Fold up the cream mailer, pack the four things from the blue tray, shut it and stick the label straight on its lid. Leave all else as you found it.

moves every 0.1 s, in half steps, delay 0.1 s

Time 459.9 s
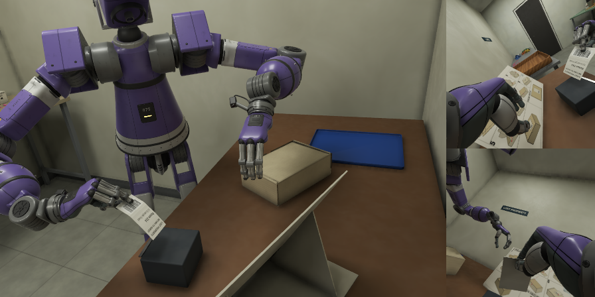C525 R432600406586550508550415486000t515542623i517552625m506545563r490543556e330574451 L507594415493597475527526593030t515475624i521431626m504431625r487430621e550554517

hold
hold
B499501501
B496504504
B489509511
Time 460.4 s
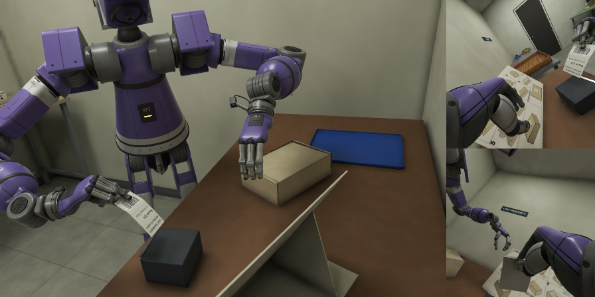C525 R432599406587549509550414486000t515542623i517552625m506545563r490543556e330573451 L507594416493597476526525593030t515475624i521431626m504431625r487430622e550554518

R503500503 B481515520
B472521528
R503498506500500500500 B466526534
Re500494494 B461529539
B457532543
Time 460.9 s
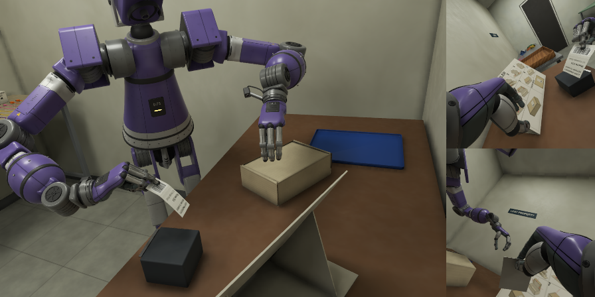C525 R448599422586549517551414491000t515542623i517552625m506545563r490543556e341573456 L522594439495597475518525595030t515475624i521431626m504431625r487430622e555554539

B456533544
Rt504511496 B455534545
B456533545
B460531541
R499500499 B464527536
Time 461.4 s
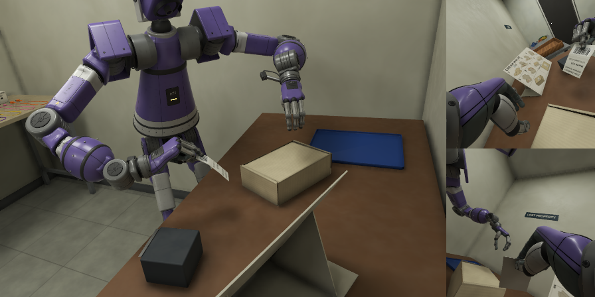C525 R474599456582549531552414499000t515542623i517552625m506545563r490543556e362573470 L545594484499597474502526597030t515475624i521431626m504431625r487430622e560554588

B470523531
B477518524
B484513517
B492506508
hold
